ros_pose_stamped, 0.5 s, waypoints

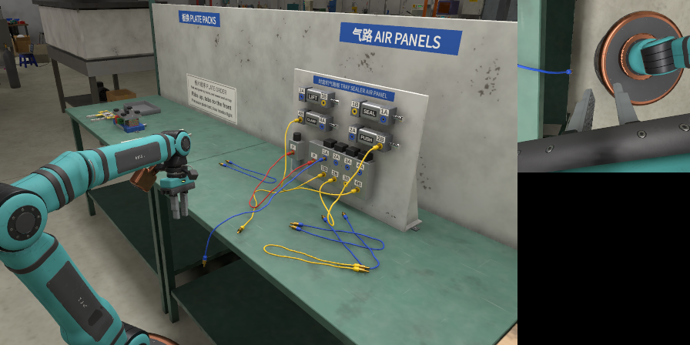R 283 199 951, -2 -27 -96, -72 -67 20, 28. Base. Camera 214 -944 1597, 25 88 -41, 96 -28 0
pose: {position: {x: 0.2828, y: 0.1992, z: 0.9506}, orientation: {x: 0.912, y: -0.389, z: 0.045, w: 0.127}}
gripper: {position: 0.0283}
base: {forward: 0.0000, left: 0.0000, turn_left: 0.000}

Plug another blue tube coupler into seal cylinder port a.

pose: {position: {x: 0.2883, y: 0.2332, z: 0.8114}, orientation: {x: 0.956, y: -0.112, z: 0.221, w: 0.155}}
